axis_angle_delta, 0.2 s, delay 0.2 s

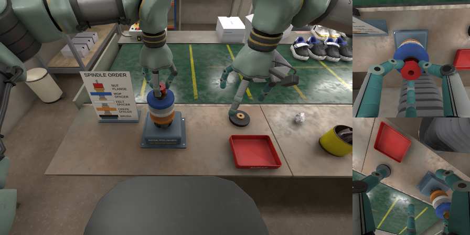R 431 -183 1081, 0 0 -100, -1 100 0, 114, tips 0 -65 146, 56 33 146, -56 33 146. L 509 54 1051, 0 0 -100, 47 -88 0, 35, tips 0 25 145, 23 -12 146, -22 -13 145. Base. Head 0 50. Camera 104 -2 1383, 64 0 -77, 0 -100 0

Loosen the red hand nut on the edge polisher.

right position: 0.0 0.0 0.0; thumb: 0.0 0.0 0.0; index: 0.0 0.0 0.0; middle: 0.0 0.0 0.0
left position: -0.1 0.1 0.1; rotation: 0.00 0.00 1.00 58.0; gripper: 2.1; thumb: 0.0 -3.0 -1.7; index: -3.9 2.0 -2.8; middle: 3.6 2.2 -2.8
base: 0.0 0.0 0.0
head: 0.0 -0.1
